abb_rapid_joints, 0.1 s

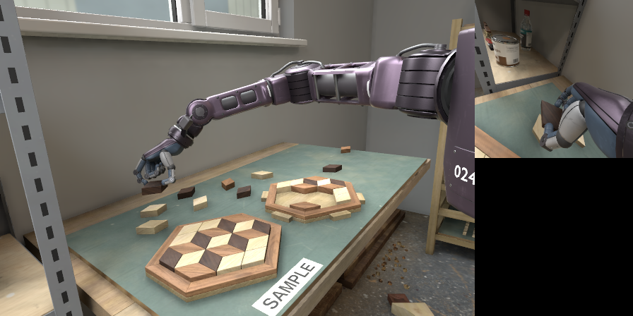R joints 97 76 -109 81 105 -35 22, 544 -417 118, 13 41 -90, 96 -29 0, 21, tips 14 16 91, 14 61 92, 5 38 53, -8 35 48, -18 35 43. Torso joints 596. Base. Camera 450 285 359, -14 -96 -26, -99 16 -5
MoveAbsJ [96.8,76.4,-109.4,80.6,104.8,-34.6,22.2], vmax, fine, tool0;
g_MoveTo 20.8;
Set_thumb [13.6,16.0,91.1];
Set_index [13.7,61.0,91.8];
Set_middle [5.3,37.7,53.2];
Set_ring [-8.3,35.2,47.7];
Set_little [-18.3,35.4,42.8];
Set_torso [595.7];
Set_base [0.0,0.0,0.0];

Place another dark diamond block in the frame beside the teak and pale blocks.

MoveAbsJ [92.5,81.7,-103.7,82.8,122.4,-42.8,-6.9], vmax, fine, tool0;
g_MoveTo 5.9;
Set_thumb [14.3,23.7,89.0];
Set_index [14.9,53.6,89.4];
Set_middle [5.4,37.8,53.1];
Set_ring [-8.3,35.4,47.5];
Set_little [-18.1,35.5,42.6];
Set_base [-0.1,0.0,0.0];
